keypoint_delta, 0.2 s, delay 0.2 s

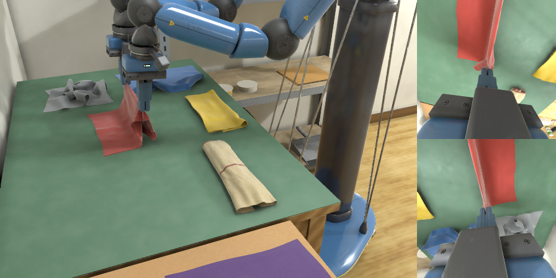R -243 405 1038, -10 99 -5, -91 -11 -40, 3. L -165 405 864, -10 99 -4, 91 11 40, 2. Base. Camera 1312, -1 50 86, 100 2 0

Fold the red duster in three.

R500500501504500502496499498 L502500499494500499502500502 B500500500
